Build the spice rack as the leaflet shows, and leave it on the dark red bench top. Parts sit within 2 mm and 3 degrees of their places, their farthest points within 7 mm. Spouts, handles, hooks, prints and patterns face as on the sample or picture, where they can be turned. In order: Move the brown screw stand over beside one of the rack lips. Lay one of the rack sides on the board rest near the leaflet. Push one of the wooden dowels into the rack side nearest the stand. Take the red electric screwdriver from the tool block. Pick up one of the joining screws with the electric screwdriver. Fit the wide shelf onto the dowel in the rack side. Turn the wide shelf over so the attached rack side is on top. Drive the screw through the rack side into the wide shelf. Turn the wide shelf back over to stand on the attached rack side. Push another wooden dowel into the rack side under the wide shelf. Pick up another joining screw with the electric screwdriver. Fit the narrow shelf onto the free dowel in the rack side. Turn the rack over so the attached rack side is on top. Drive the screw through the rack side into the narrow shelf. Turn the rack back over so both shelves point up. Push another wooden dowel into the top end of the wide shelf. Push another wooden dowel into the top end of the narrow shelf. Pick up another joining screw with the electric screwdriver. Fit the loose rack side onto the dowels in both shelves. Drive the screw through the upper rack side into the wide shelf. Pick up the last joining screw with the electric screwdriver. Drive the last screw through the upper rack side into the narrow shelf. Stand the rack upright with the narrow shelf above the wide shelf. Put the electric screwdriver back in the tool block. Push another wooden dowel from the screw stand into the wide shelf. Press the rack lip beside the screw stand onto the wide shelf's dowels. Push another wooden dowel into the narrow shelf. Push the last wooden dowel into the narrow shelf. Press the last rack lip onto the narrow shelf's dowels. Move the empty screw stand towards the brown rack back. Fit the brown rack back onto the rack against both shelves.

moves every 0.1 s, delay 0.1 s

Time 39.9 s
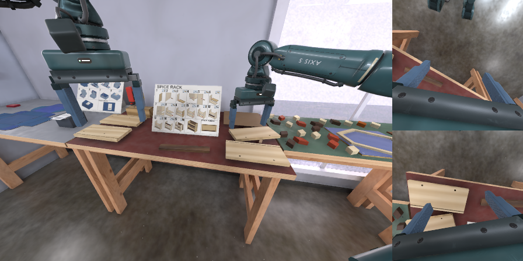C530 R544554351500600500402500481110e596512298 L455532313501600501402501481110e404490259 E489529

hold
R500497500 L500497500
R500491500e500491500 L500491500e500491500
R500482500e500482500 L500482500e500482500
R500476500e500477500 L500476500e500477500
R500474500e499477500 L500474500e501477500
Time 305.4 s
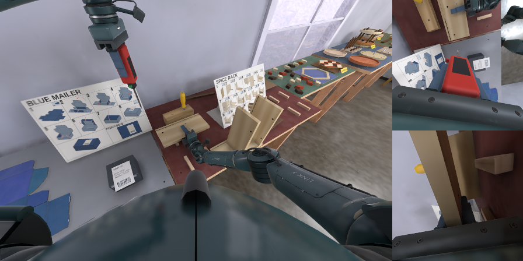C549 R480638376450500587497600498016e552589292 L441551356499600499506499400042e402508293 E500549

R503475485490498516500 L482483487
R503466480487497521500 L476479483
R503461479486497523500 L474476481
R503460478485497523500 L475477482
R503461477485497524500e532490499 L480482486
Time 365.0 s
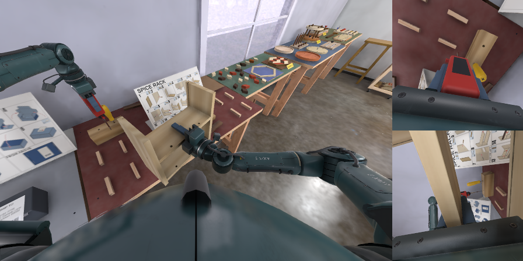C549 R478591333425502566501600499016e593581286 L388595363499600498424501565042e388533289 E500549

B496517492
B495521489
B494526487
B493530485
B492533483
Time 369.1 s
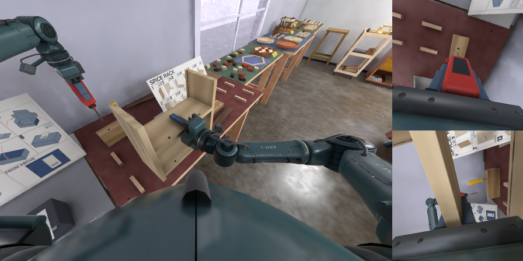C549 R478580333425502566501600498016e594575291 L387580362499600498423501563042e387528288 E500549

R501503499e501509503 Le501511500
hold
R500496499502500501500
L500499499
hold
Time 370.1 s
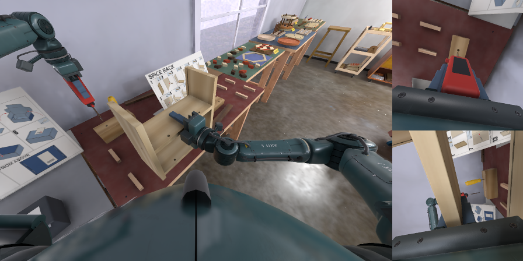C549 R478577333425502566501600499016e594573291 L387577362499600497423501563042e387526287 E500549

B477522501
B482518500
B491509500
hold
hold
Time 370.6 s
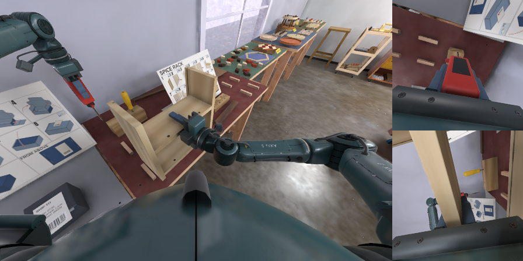C549 R478577333425502566501600499016e595573292 L387577362500600498422501563042e388526288 E500549

hold
hold
hold
hold
hold
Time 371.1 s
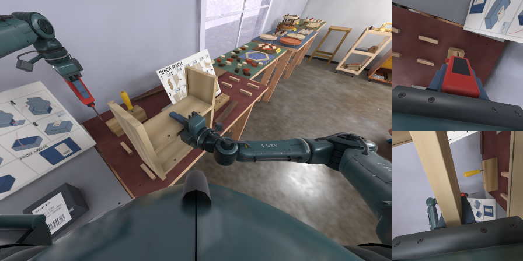C549 R478577333425502566501600499016e594573292 L387577362499600498423501563042e388526288 E500549

R504501503
R508506508
R515513516501501501500
R518517520501502501500
R518520520
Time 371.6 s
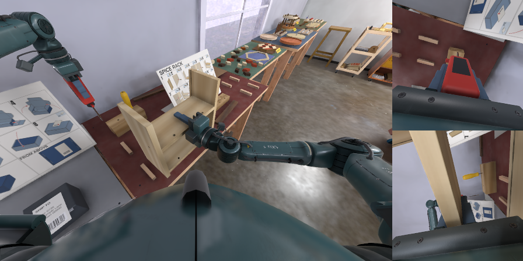C549 R482582338425501566500600499016e597575289 L387577362499600498423501563042e388526288 E500549

R515517516
R510516510501501501500
R505514504
R502511500e497508496
R500508500
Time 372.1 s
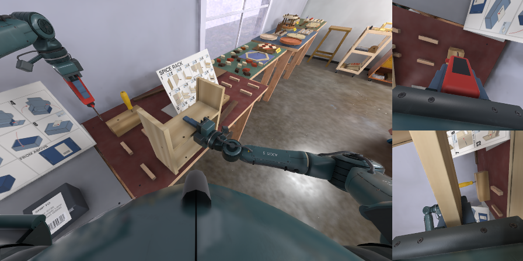C549 R488594344426500567500600499016e599582282 L387577362499600498423501563042e388526288 E500549

R500506500
R500504499
R501503499
R501505499
hold
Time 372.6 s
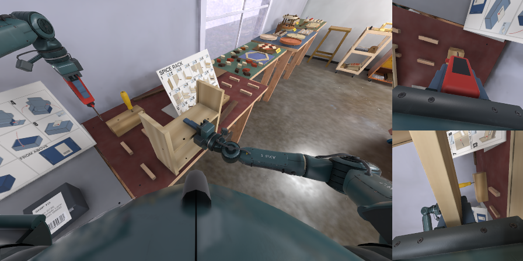C549 R488596345426500567500600500016e598583282 L387577362499600498423501563042e388526288 E500549

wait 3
R500503499
R500501499500500500500
R500500499
R500500499500500500520
hold
hold
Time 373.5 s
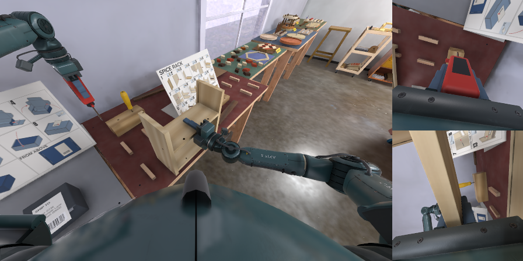C549 R488595344426500567500600500021e598583281 L387577362499600498422501563042e388526288 E500549

hold
hold
hold
R501500498 L501499501
R506500494 L506499506
R513500489 L512499513
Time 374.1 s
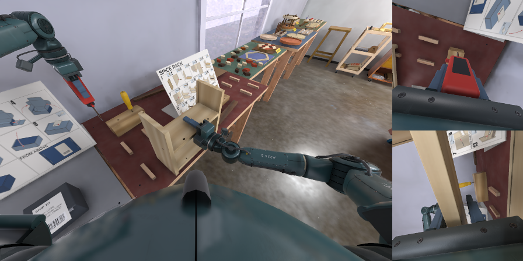C549 R488595344426500567500600500036e598583281 L387577362499600498422501563042e388526288 E500549

R522500482 L519500521
R528500475 L523503525
R531500475498501501500 L518508520
R532500478494502502500e527486476 L509511511
R531501488487504504500e524481483 L502511504
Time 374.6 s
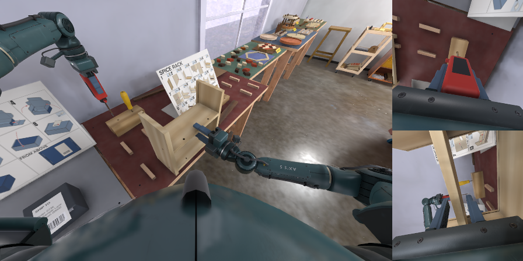C549 R501596333427501568499600498036e612579268 L396580372499600497423501563042e400528299 E500549

R531502497481507506500e521479488 L500509501
R531503503477508508500e518477491 L500505500
R531504505475509508500
R531504505474509508500
R531504505473509508500
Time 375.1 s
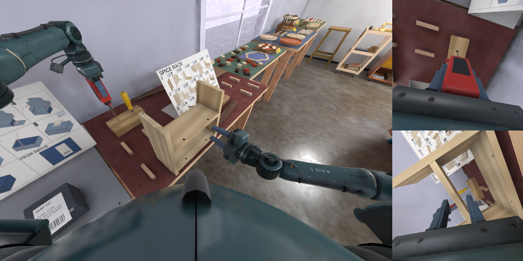C549 R517597332434518573486593465036e621570264 L396584373499600498423501563042e400530299 E500549

R531504505473509509500
R531504504474510508500
R531503504475511508500
R532503505476513508500
R532504505477516507500
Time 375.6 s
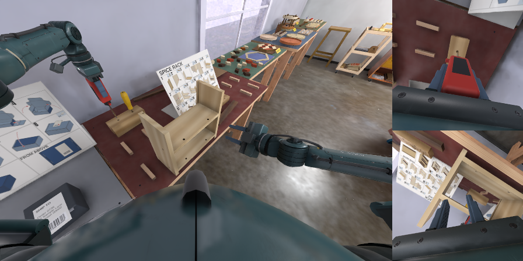C549 R534599334442543569464563431036e628554260 L396584373499600498423501563042e400530299 E500549

R533504505478518507500
R532504504480519506500
R532504504480520506500
R532503504480521506500
R532503504480521505500
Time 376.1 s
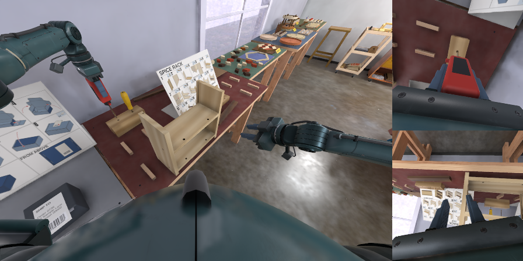C549 R551601337458564565434527430036e631546255 L396584373499600498423501563042e400530299 E500549

R533503503480521505500
R532503503480520506500
R532502503482521505500
R532502503484523503500
R532502503486525502500
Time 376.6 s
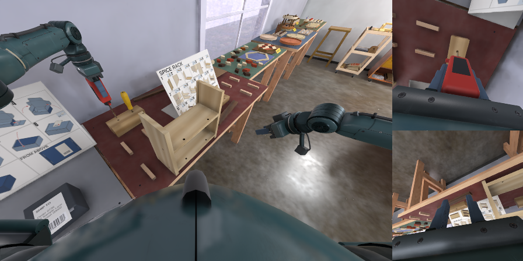C549 R569602339473581551410498457036e631544254 L396584373499600498423501563042e400530299 E500549

R533502504488527500500e500494505
R533501504490527499500e498495507
R533501504490527499500
R533502503489527499500
R533501503489527499500
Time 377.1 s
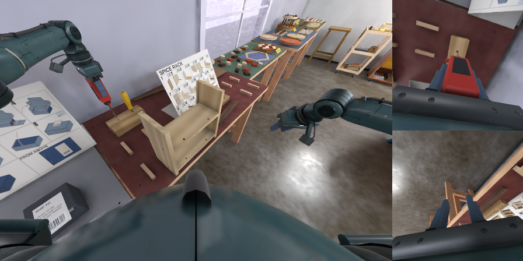C549 R586603341494592540401491506036e631542257 L396583373499600498423501563042e400530299 E500549

R532501503490526499500
R531501502490525498500
R524501501492520499500
R516500501495514499500
R508500501498507499500
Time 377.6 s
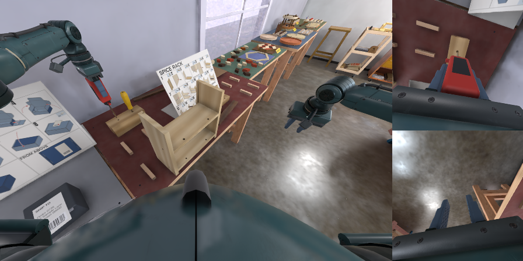C549 R602604342510597521414498551036e629542263 L396583373499600498423501563042e400530299 E500549

hold
R500500500500500500500
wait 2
L501500500
L501502499
L501504499
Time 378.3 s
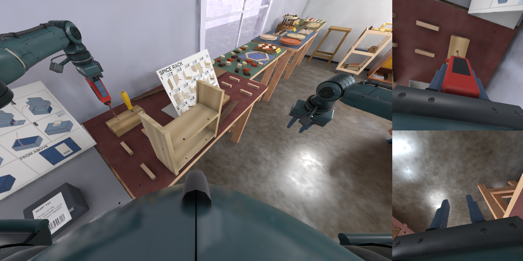C549 R604604342511598518417499556036e628542264 L397584373499600498423501563042e400530299 E500549

L500506500
L500508500500499500500
L500509500
L500508500
L500506500
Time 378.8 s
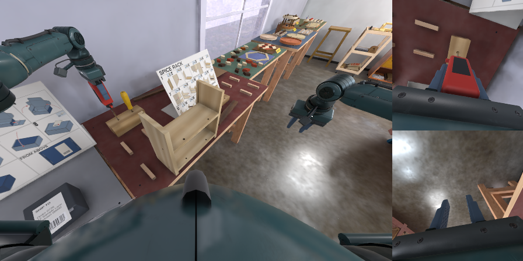C549 R604604342511598518417499556036e628542264 L397587373499600498422501563042e400531299 E500549

L500503500
L500501499
hold
hold
L500499500
